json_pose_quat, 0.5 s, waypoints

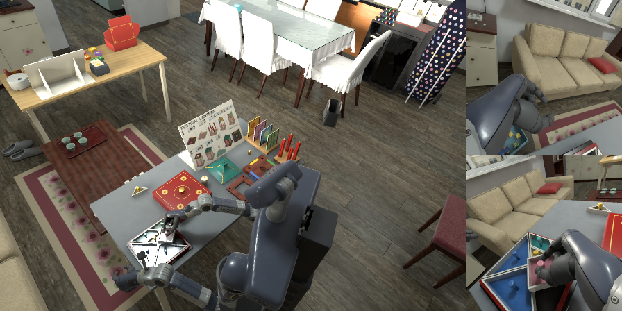R 494 58 84, 7 75 -66, 100 -9 1, 3, tips 15 33 124, 16 58 125, 7 45 63, -10 43 56, -22 42 51. L 550 302 111, 72 -33 -61, -41 -91 1, 13, tips 15 -27 124, 15 -67 126, 7 -44 74, -10 -40 66, -21 -39 59. Base. Camera -6 542 1315, 25 -64 -73, -91 -42 5
{"right": {"position": [0.494, 0.058, 0.084], "rotation": [0.276, -0.671, -0.616, -0.305], "gripper": 0.003, "thumb": [0.015, 0.033, 0.124], "index": [0.016, 0.058, 0.125], "middle": [0.007, 0.045, 0.063], "ring": [-0.010, 0.043, 0.056], "little": [-0.022, 0.042, 0.051]}, "left": {"position": [0.550, 0.302, 0.111], "rotation": [0.095, 0.878, -0.188, 0.430], "gripper": 0.013, "thumb": [0.015, -0.027, 0.124], "index": [0.015, -0.067, 0.126], "middle": [0.007, -0.044, 0.074], "ring": [-0.010, -0.040, 0.066], "little": [-0.021, -0.039, 0.059]}, "base": [0.000, 0.000, 0.000]}

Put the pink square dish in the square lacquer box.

{"right": {"position": [0.494, 0.057, 0.078], "rotation": [0.282, -0.664, -0.626, -0.296], "gripper": 0.000, "thumb": [0.016, 0.041, 0.122], "index": [0.017, 0.050, 0.123], "little": [-0.021, 0.040, 0.052]}, "left": {"rotation": [0.093, 0.878, -0.193, 0.427], "gripper": 0.012, "thumb": [0.015, -0.028, 0.124], "index": [0.015, -0.066, 0.126], "middle": [0.006, -0.043, 0.073], "ring": [-0.010, -0.040, 0.065]}, "base": [0.000, 0.001, 0.000]}
